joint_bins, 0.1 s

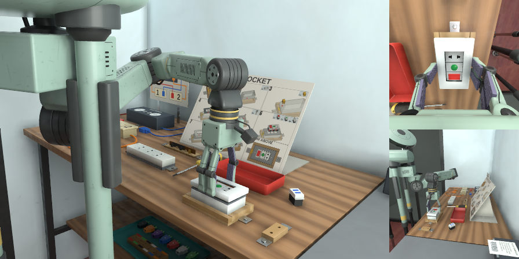R joints -8 103 74 137 70 90 -17, 364 -278 65, -1 0 -100, -91 41 0, 71. Torso joints 585. Base. Camera -330 -461 384, 91 33 -27, 35 -94 4

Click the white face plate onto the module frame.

128 127 130 129 130 127 128 131 128 128 128 128
